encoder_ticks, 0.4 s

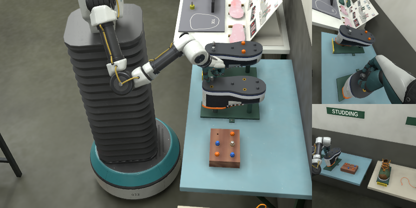R joints 6 35 118 52 -83 -18, 434 -292 181, 0 -1 -100, 79 61 -1, 14, tips 15 26 125, 15 68 125, 7 43 74, -10 40 66, -21 39 59. Torso joints 441. Base. Camera 264 -1600 1338, -4 71 -70, 100 -2 -8
2113,2448,3391,2634,1099,1847,14,15,26,125,15,68,125,7,43,74,-10,40,66,-21,39,59,441,0,0,2048

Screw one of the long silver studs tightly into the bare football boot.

2294,2413,3176,2873,826,1322,15,15,25,125,14,68,125,7,43,74,-10,40,66,-21,39,59,441,0,0,2048
